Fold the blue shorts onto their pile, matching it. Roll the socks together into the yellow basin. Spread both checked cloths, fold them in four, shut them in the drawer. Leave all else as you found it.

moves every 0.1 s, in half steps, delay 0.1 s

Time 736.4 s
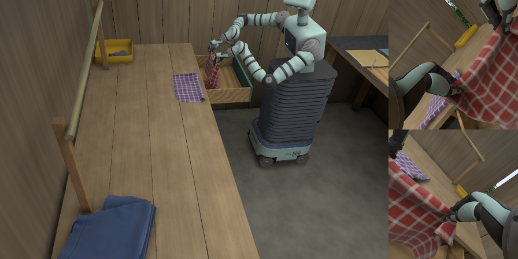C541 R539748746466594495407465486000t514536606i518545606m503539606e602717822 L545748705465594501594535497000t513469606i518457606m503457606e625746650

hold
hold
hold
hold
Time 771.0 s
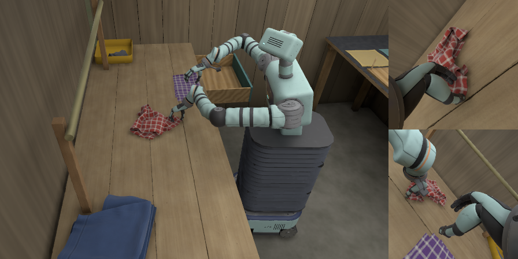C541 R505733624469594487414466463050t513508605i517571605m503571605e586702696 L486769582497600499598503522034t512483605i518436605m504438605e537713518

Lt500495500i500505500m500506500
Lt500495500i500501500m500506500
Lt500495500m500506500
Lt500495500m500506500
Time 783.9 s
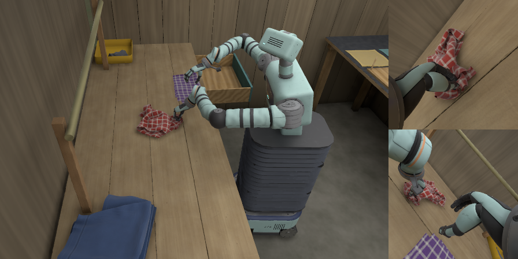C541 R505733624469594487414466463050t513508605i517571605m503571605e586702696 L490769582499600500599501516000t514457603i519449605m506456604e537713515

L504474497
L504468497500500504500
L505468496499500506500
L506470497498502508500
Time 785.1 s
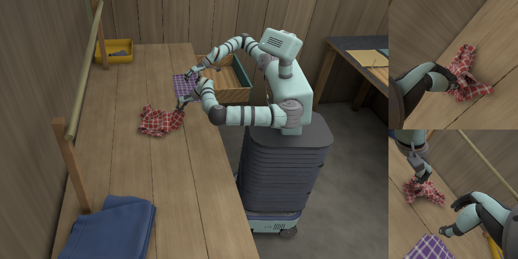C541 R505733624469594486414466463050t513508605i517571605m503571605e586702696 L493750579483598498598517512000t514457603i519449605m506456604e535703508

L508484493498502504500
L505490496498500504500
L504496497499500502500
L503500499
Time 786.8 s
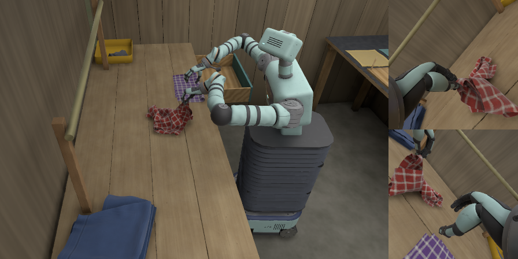C541 R505733624469594486414466463050t513508605i517571605m503571605e586702696 L500728568468595501595532499000t514456603i519448605m506456604e537690491

L516466468499510506500
L517466466501510507500
L517468466502510505500
L516470463502510505500
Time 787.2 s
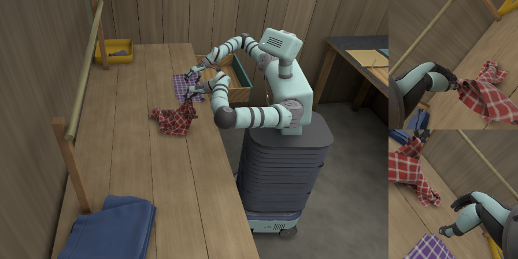C541 R505733624469594486414466463050t513508605i517571605m503571605e586702696 L503721561464593503593536492000t514456603i519448605m506456604e540687481

L516472463501510507500
L513476468500508504500
L510484478500506504500
L506492489499504502500
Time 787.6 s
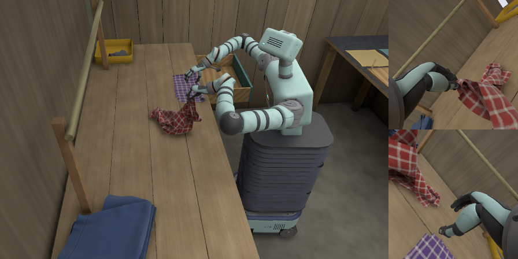C541 R505733624469594487414466463050t513508605i517571605m503571605e586702696 L505715554460592506591540486000t514456603i519448605m506456604e545686472

hold
L501498498500500500500
hold
L503500499
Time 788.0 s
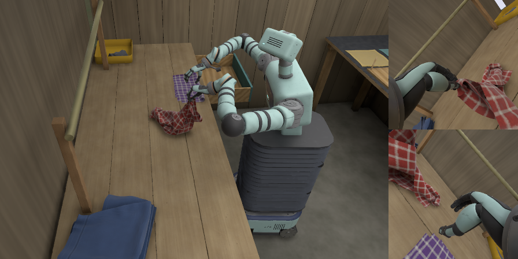C541 R505733624469594487414466463050t513508605i517571605m503571605e586702696 L506715553460591506590541485000t514456603i519448605m506456604e545686471

hold
hold
hold
R504500497499498502500 L501488498501500503500
R506500497498496504500 L499476497503502504500
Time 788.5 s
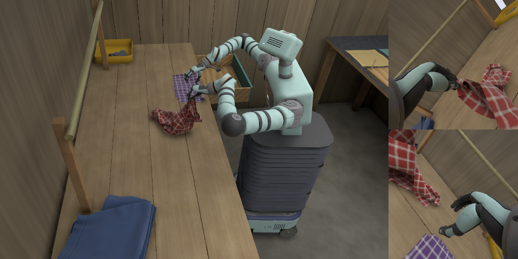C541 R505733624469594486414466463050t513508605i517571605m503571605e586702696 L506714553460591506590541485000t514456603i519448605m506456604e545685471

R507500495498494504500 L498462495502502505500
R509502491497492505500 L499452493502502508500
R512502491497490505500 L499448493501502510500
R511502492497490505500 L498448495501504510500
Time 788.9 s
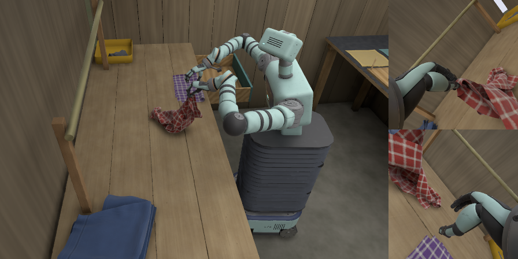C541 R507733623466593483417462459050t513508605i517571605m503571605e588702697 L505706552455589508588545484000t514456603i519448605m506456604e547682470

R511502492496492507500 L497448494501504510500
R511502492496492507500 L497448494501502510500
R509500491497492505500 L498448492502502508500
R509502491497492505500 L498448492504502509500
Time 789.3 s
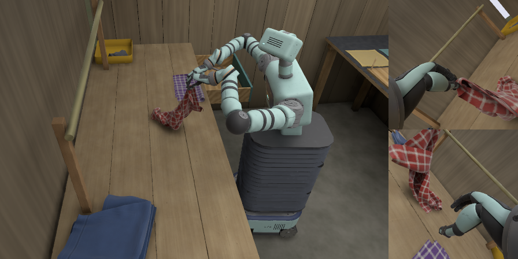C541 R509734621463590478422457455050t513508605i517571605m503571605e590703698 L503694551450586510584551483000t514456603i519448605m506456604e550678468

R510502490497492505500 L497450494503502511500
R511502492497492505500 L498450495501504510500
R511502492497492505500 L499448493501504510500
R511502492497492505500 L498450492502502508500
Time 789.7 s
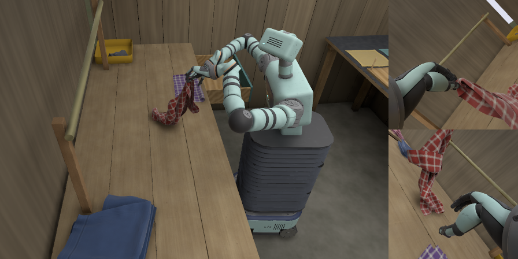C541 R510734619461588474426453451050t513508605i517571605m503571605e592703698 L502683550444582513580557482000t514456603i519448605m506456604e552675466

R508500493497492505500 L498460495502502508500
R506500494496494503500 L499470497
L501484498501500503500
hold
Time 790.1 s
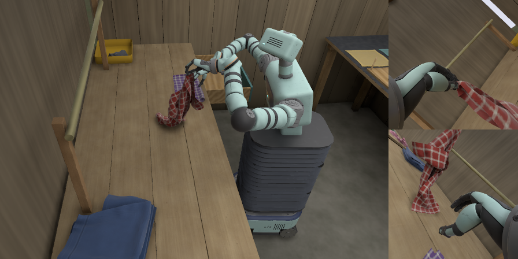C541 R511734618460587470430450449050t513508605i517571605m503571605e593703698 L501675549441579514577561482000t514456603i519448605m506456604e552673466

R503500499
hold
hold
hold
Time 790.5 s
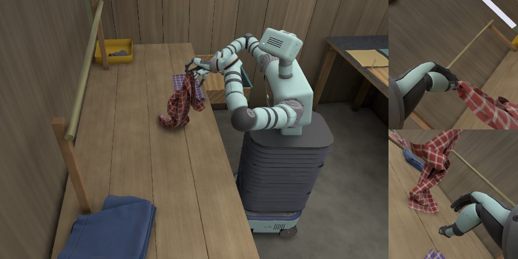C541 R512734617460587470430450449050t513508605i517571605m503571605e593703698 L501675549440579514577561482000t514456603i519448605m506456604e552673466

hold
hold
hold
hold
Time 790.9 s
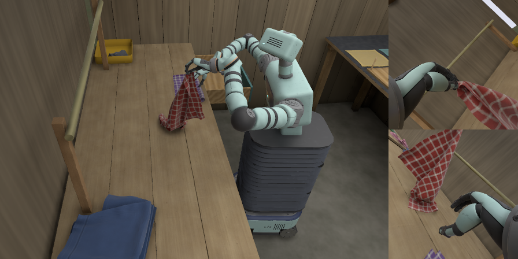C541 R512734617460587470430450449050t513508605i517571605m503571605e593703698 L501675549440579514577561482000t514456603i519448605m506456604e552673466

hold
hold
hold
hold
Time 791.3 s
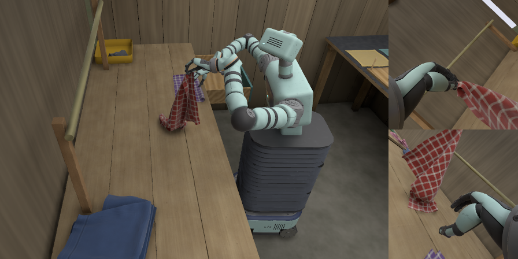C541 R512734617460587470430450449050t513508605i517571605m503571605e593703698 L501675549440579514577561482000t514456603i519448605m506456604e552673466

hold
hold
hold
hold
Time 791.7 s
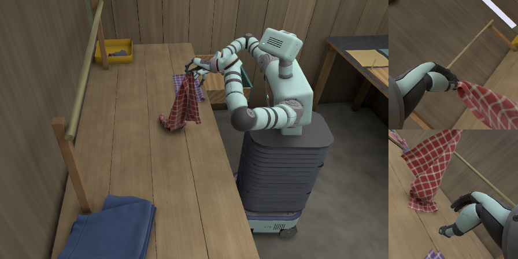C541 R512734617460587470430450449050t513508605i517571605m503571605e593703698 L501675549440579514577561482000t514456603i519448605m506456604e552673466

hold
hold
hold
hold
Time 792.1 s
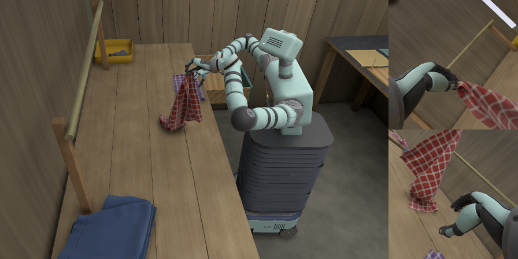C541 R512734617460587470430450449050t513508605i517571605m503571605e593703698 L501675549440579514577561482000t514456603i519448605m506456604e552673466

hold
hold
hold
hold
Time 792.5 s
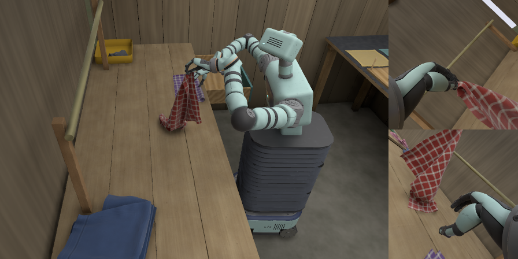C541 R512734617460587470430450449050t513508605i517571605m503571605e593703698 L501675549440579514577561482000t514456603i519448605m506456604e552673466

hold
hold
R509500489504496500500t500497500i500503500m500503500
R516500475509492496500t500493500i500507500m500507500
R525502459512490491500m500506500
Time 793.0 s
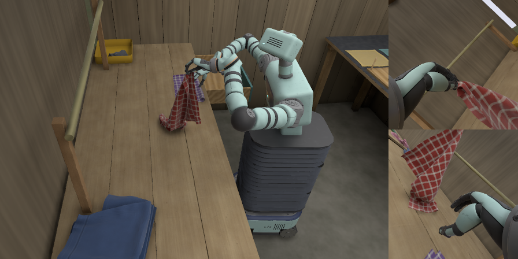C541 R513734616461588471431452446053t513506605i517572605m503573605e591703698 L501675549440579514577561482000t514456603i519448605m506456604e552673466

R533502449516486488500
R534500443517484489500
R532500442517484489500
R530502441516484488500
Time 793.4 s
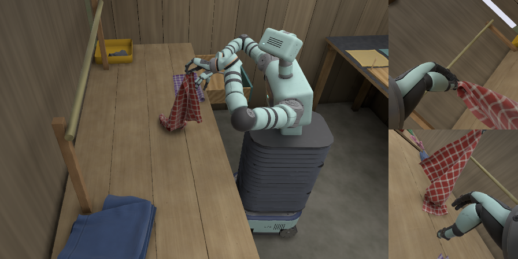C541 R519735605471593479434464434064t513501605i517577605m503577605e580705694 L501675549440579514577561482000t514456603i519448605m506456604e552673466

R526500441516484488500
R522498439517484486500
R522500439517486489500
R519500437517488494500
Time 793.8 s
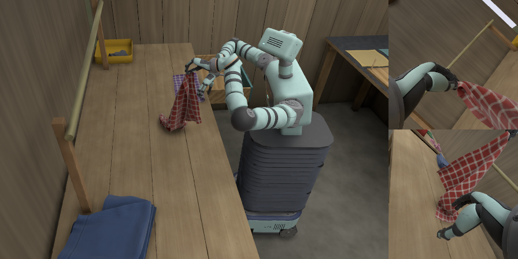C541 R524735592482598488439480423064t513501605i517577605m503577605e564707684 L501675549440579514577561482000t514456603i519448605m506456604e552673466

R517498436516488500500
R517498436516490504500
R517498436516492509500
R517498436515492510500
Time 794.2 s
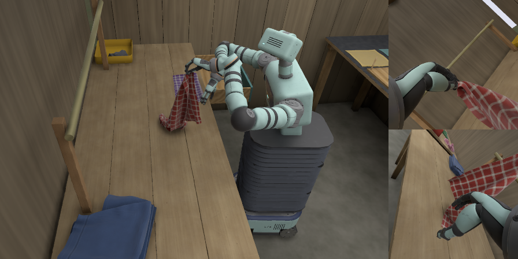C541 R528735579482598500446490417064t513501605i517577605m503577605e550706669 L501675549440579514577561482000t514456603i519448605m506456604e552673466

R516498434515490510500
R516496434515490510500
R515496435515492510500
R514498437514492512500
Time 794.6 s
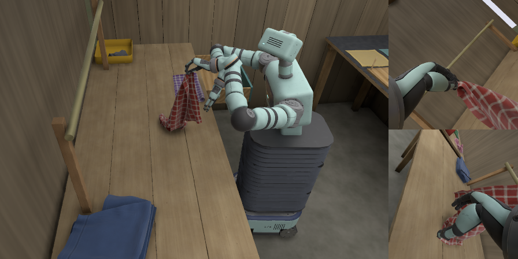C541 R531735564474596510452496412064t513501605i517577605m503577605e539701651 L501675549440579514577561482000t514456603i519448605m506456604e552673466

R512498436513492514500
R508498436512494516500
R501498436508496518500
R496496436507494520500
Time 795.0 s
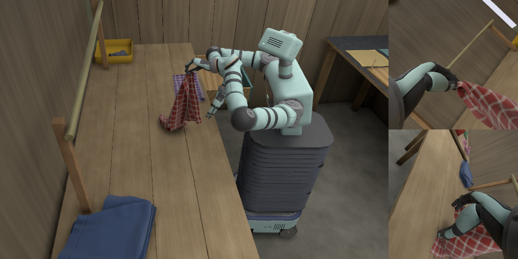C541 R532735551463591518457501410064t513501605i517577605m503577605e535697632 L501675549440579514577561482000t514456603i519448605m506456604e552673466

R493496439508494518500
R493498450506496515500
R494498465503498511500
R498498483501498507500
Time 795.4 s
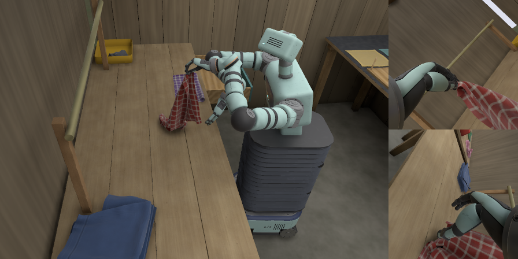C541 R530734538452585522459501409064t513501605i517577605m503577605e535695619 L501675549440579514577561482000t514456603i519448605m506456604e552673466

hold
hold
hold
hold
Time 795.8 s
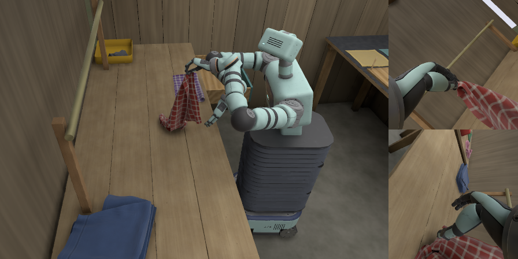C541 R529734537450584522460500408064t513501605i517577605m503577605e535695619 L501675549440579514577561482000t514456603i519448605m506456604e552673466

R495502504
R489502508
R480502512
R473504515
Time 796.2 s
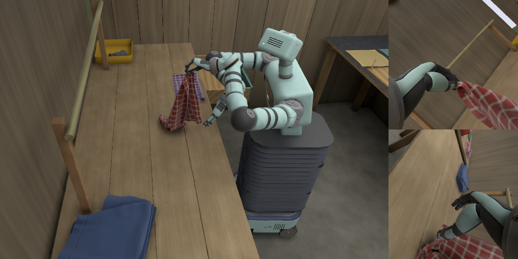C541 R526734538450584522460500408064t513501605i517577605m503577605e534696621 L501675549440579514577561482000t514456603i519448605m506456604e552673466

R471504516
R472502517
R472502517
R472504517
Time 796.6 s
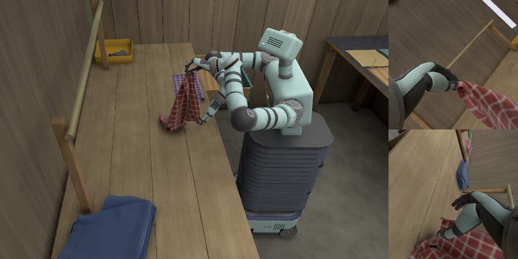C541 R520735542450584521460500408064t513501605i517577605m503577605e534698626 L501675549440579514577561482000t514456603i519448605m506456604e552673466

R470504518
R472504517
R479504513
R486502508
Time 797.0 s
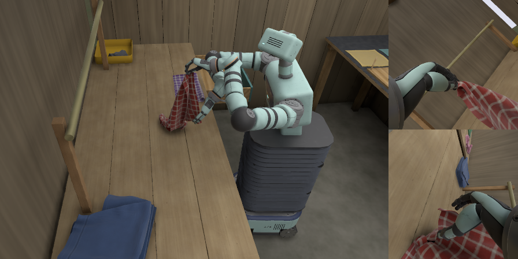C541 R513736545450584522460500408064t513501605i517577605m503577605e535700631 L501675549440579514577561482000t514456603i519448605m506456604e552673466

R494500503
hold
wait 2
Rt500505500i500493500m500495500
hold
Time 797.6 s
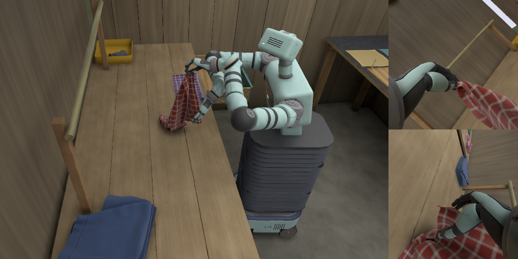C541 R512736546450584521460500408062t513502605i517576605m503576605e535700631 L501675549440579514577561482000t514456603i519448605m506456604e552673466

Rt500505500i500494500m500495500
Rt500504500i500494500m500495500
Rt500504500i500494500m500495500
Rt500504500m500495500
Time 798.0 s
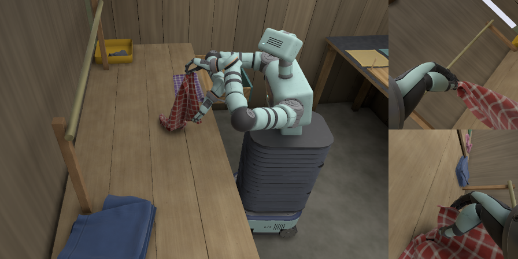C541 R512736546450584521460500408048t513508605i517567605m503570605e535700631 L501675549440579514577561482000t514456603i519448605m506456604e552673466

Rt500504500i500495500m500495500
Rt500504500i500495500m500495500
Rt500504500m500495500
Rt500504500i501496500m500495500
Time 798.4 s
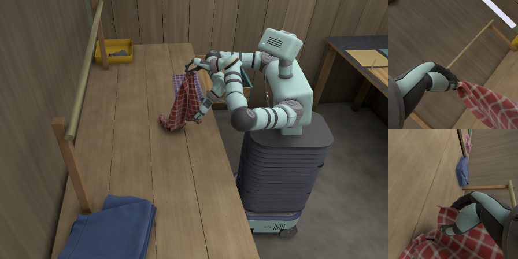C541 R512736546450584521460500408038t513512605i517561605m503563605e535700631 L501675549440579514577561482000t514456603i519448605m506456604e552673466

Rt500504500i501496500m500495500
Rt500505500i500496500m500495500
Rt500505500i500496500m500495500
Rt500505500i500496500m500495500
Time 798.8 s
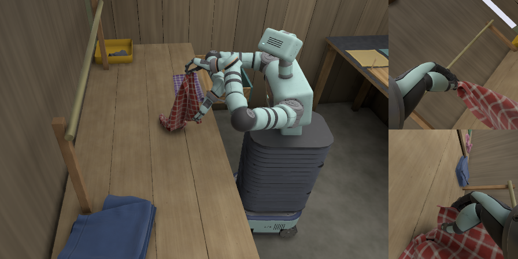C541 R512736546450584521460500408027t513517605i518557605m503557605e535700631 L501675549440579514577561482000t514456603i519448605m506456604e552673466

Rt500505500i500496500m500495500
Rt500505500i500496500m500495500
Rt500505500i500496500m500495500
Rt500505500i500496500m500495500
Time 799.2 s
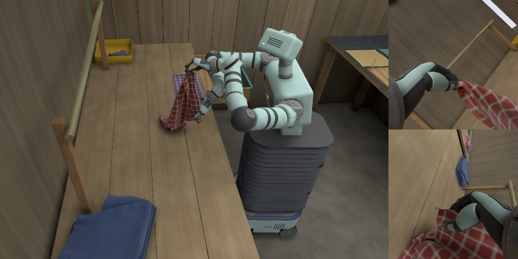C541 R512736546450584521460500408016t513523605i518552605m503551605e535700631 L501675549440579514577561482000t514456603i519448605m506456604e552673466

Rt500505500i500496500m500495500
Rt500505500i500496500m500495500
Rt499505500i500496500m500495500
Rt499505500i500495500m500495500
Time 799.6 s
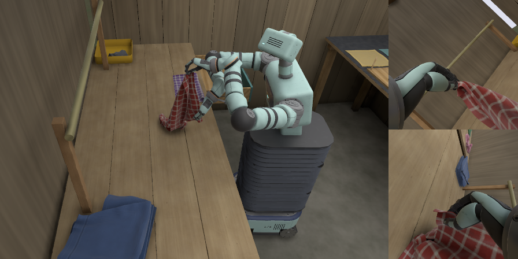C541 R512736546450584521460500408005t513529605i518547605m503545605e535700631 L501675549440579514577561482000t514456603i519448605m506456604e552673466

Rt500506500i500495500m500494500
Rt500506500i500495500m500494500
Rt500507500i500495499
Rt500508499i500494498
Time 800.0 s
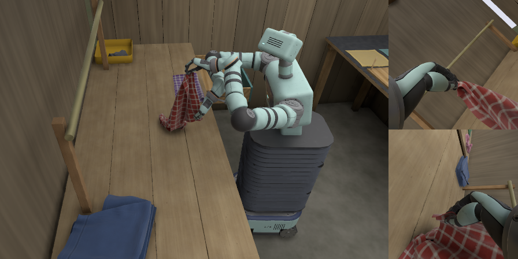C541 R512736546450584521460500408000t512531606i518544606m503541607e535700631 L501675549440579514577561482000t514456603i519448605m506456604e552673466

Rt502519493i498488495m501493496
Rt505533483i497480490m502488492
Rt507542474i496473485m502484490
Ri497473484
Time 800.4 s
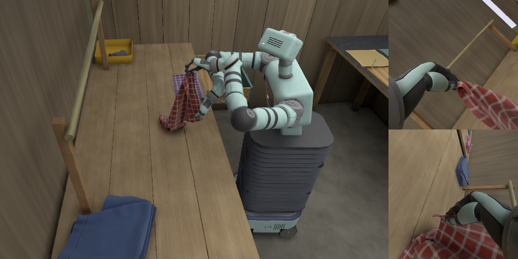C541 R512736546450584521460500408000t510532606i518542605m503540606e535700631 L501675549440579514577561482000t514456603i519448605m506456604e552673466

hold
hold
hold
hold
hold
hold
Ri497478486
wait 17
R508494514 L500498496e507496492
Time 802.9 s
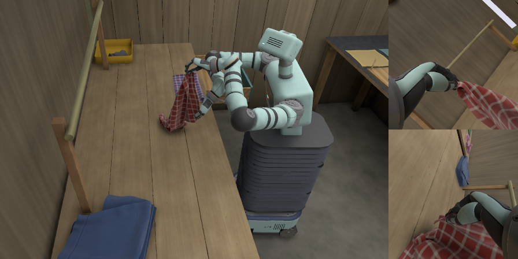C541 R512736546450584521460500408000t510534605i518538604m503541607e535700631 L501675549440579514577561482000t514456603i519448605m506456604e552673466

R515486527 L497498489
R523478538 L495500484
R527472547 L495500479
R526468549 L494500478
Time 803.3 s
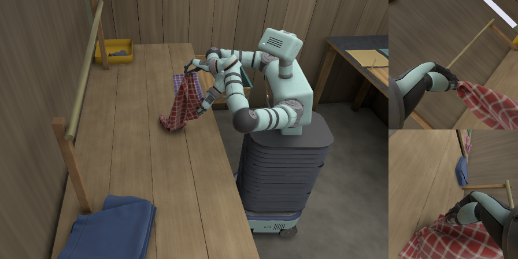C541 R516732553450584521460499408000t510534605i518538604m503541607e536697639 L500675545440579514577561482000t514456603i519448605m506456604e555674463

R522466547 L495498479
R514462544e512478541 L498498478
R508460543 L500498479499500502500
R502458542502502501500 L502498480501500503500
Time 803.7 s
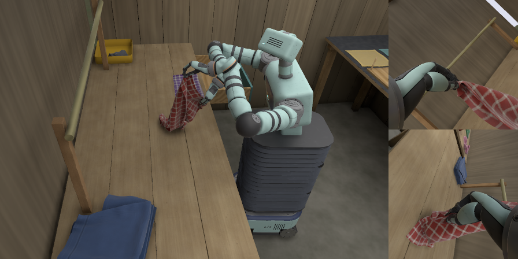C541 R520724563450584521460499408000t510534605i518538604m503541607e539692648 L499675540440579514577562481000t514456603i519448605m506456604e557675459

R500456541 L502496480501500503500
R500452541504502502500 L503492481501500503500
R497450542 L503488481501500503500
R497448542501502503500 L502488483500500504500
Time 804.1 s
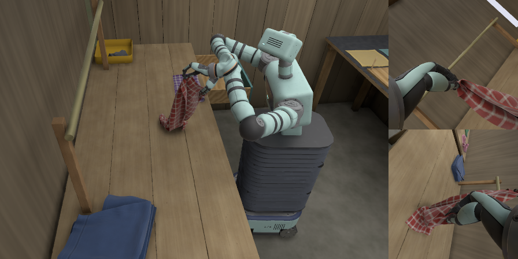C541 R519713572449583523459500409000t510534605i518538604m503541607e543685657 L499673536439577515575563482000t514456603i519448605m506456604e560676456

R497446539501502503500 L502488483
R497444535501502503500 L504486484501500503500
R500444530501502503500 L505482482503500504500
R501444523501502503500 L505482482503500504500
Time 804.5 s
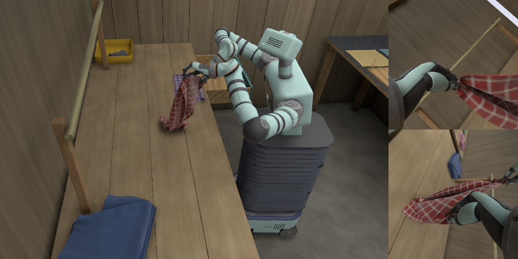C541 R518701580448582524458500409000t510534605i518538604m503541607e549678663 L499670532437576515574565482000t514456603i519448605m506456604e563676453

R502442517503502504500 L505484482500500504500i497524488
R504444509503504504500 L505484482500502504500
R505444503504506505500 L505484482503504504500
R507442499503508506500 L506482481503506504500
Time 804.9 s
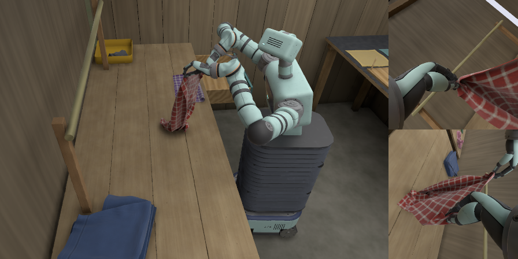C541 R518689583446580527456500410000t510535605i518538604m503541607e552670663 L499666528435574517572567482000t515456603i520448605m506456604e567676450

R511442497503510506500 L508482482502506505500
R514440496505510507500 L511482483502508505500
R514440496505508507500 L513480484502508505500
R516440495502508508500 L513478484502508505500
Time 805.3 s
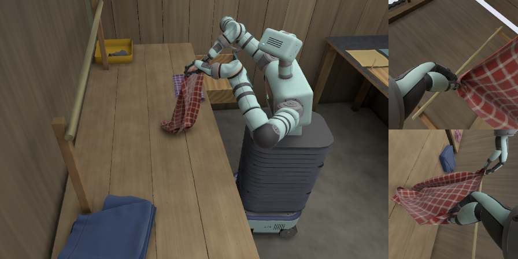C541 R520676582445576533450501414000t510535605i518538604m503541607e554660659 L501662525433571522568570479000t515456603i520448605m506456604e572676446

R516438495502508508500 L513478484503508504500
R516438495505508507500 L513476484503508504500
R519440495505508507500e513464473 L513476484500506504500
R519440495502508508500 L515474485500506504500
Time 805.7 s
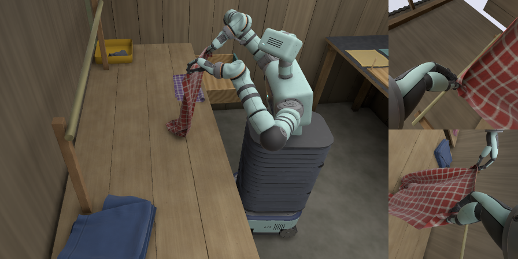C541 R523662581443572539445501417000t510535605i518538604m503541607e558651653 L504657521432569526564572475000t515456603i520448605m506456604e578675443

R518440496502508508500 L516470488502508505500
R520440497505506507500 L516466488502506505500
R521442495505504507500t508539476 L516462488503504504500
R521442495504502509500 L517456489503502504500t504469479
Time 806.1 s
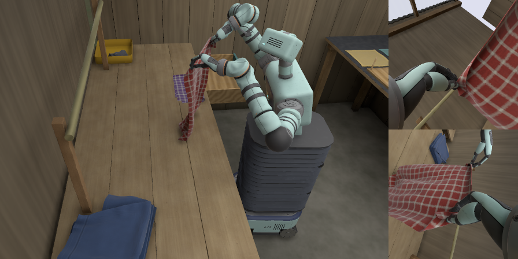C541 R527649579441568544441501419000t510535605i518539604m503541607e563643648 L507650519432566530561575473000t514452602i521448605m506456604e581674442

R523442496504502509500 L521448491503500506500t504473481
R523444496504502509500 L524440493503498506500t504473481i495525488
R523446496505500507500 L524438493502498505500
R520454497503500506500 L521448495500500504500
